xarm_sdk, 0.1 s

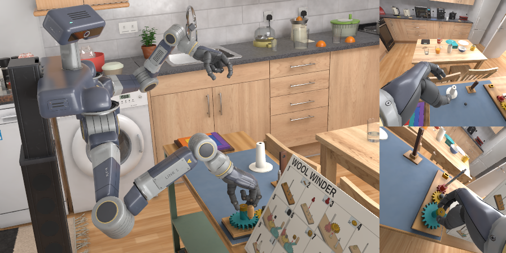R 469 -430 88, -1 0 -100, 99 -12 -1, 18, tips 14 30 124, 24 62 126, 6 63 125, -9 40 61, -21 39 56. L 590 38 359, 9 -65 -76, -99 -14 0, 50, tips 15 -15 124, 24 -79 125, 6 -80 125, -10 -40 66, -22 -39 59. Base. Camera 25 -1522 782, 25 90 -35, 95 -29 -7
right.set_servo_cartesian([469.0, -430.3, 87.6, -179.6, 0.1, 82.8])
right.set_gripper_position(158)
right.move_thumb(14.1, 29.8, 124.4)
right.move_index(24.3, 62.3, 125.6)
right.move_middle(5.6, 63.0, 125.3)
right.move_ring(-9.4, 40.4, 61.5)
right.move_little(-20.6, 39.2, 55.8)
left.set_servo_cartesian([590.1, 37.6, 358.5, -179.9, -40.7, -82.2])
left.set_gripper_position(440)
left.move_thumb(15.1, -14.7, 123.8)
left.move_index(24.0, -79.3, 125.3)
left.move_middle(6.4, -79.5, 125.0)
left.move_ring(-9.9, -40.0, 65.9)
left.move_little(-21.6, -39.4, 59.2)
base.move(0.0, 0.0, 0.0)

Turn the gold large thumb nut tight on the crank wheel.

right.set_servo_cartesian([470.8, -429.7, 87.9, -179.9, -0.1, 65.3])
right.set_gripper_position(25)
right.move_thumb(16.6, 43.4, 120.8)
right.move_index(22.9, 54.7, 123.4)
right.move_middle(5.4, 55.4, 122.4)
right.move_ring(-10.4, 40.5, 59.3)
right.move_little(-19.9, 39.2, 54.4)
left.set_servo_cartesian([590.3, 37.8, 358.4, -179.8, -40.7, -82.2])
left.move_thumb(15.2, -14.8, 123.9)
left.move_ring(-9.9, -39.9, 65.9)
left.move_little(-21.3, -39.4, 58.6)
base.move(0.1, 0.0, 0.0)
